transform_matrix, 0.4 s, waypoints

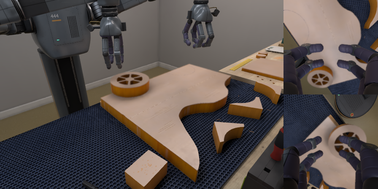R 521 41 216, 0 0 -100, -76 65 0, 47, tips 22 -33 176, 22 33 176, -22 33 176, -22 -33 176. L 677 380 242, 0 0 -100, 91 -41 0, 35, tips 22 27 156, 22 -27 156, -22 -27 156, -22 27 156. Camera 1157 -336 456, -68 55 -48, 64 77 -3
right matrix: -0.647 -0.762 0.002 0.521 -0.762 0.647 0.004 0.041 -0.004 0.001 -1.000 0.216; gripper: 0.047; thumb: 0.022 -0.033 0.176; index: 0.022 0.033 0.176; middle: -0.022 0.033 0.176; ring: -0.022 -0.033 0.176
left matrix: 0.406 0.914 0.002 0.677 0.914 -0.406 0.000 0.380 0.001 0.002 -1.000 0.242; gripper: 0.035; thumb: 0.022 0.027 0.156; index: 0.022 -0.027 0.156; middle: -0.022 -0.027 0.156; ring: -0.022 0.027 0.156

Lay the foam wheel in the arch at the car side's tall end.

right matrix: -0.648 -0.762 0.001 0.523 -0.762 0.648 0.000 0.036 -0.001 -0.001 -1.000 0.217; thumb: 0.022 -0.032 0.176
left matrix: 0.406 0.914 0.002 0.677 0.914 -0.406 0.000 0.381 0.001 0.002 -1.000 0.241; ring: -0.022 0.027 0.155
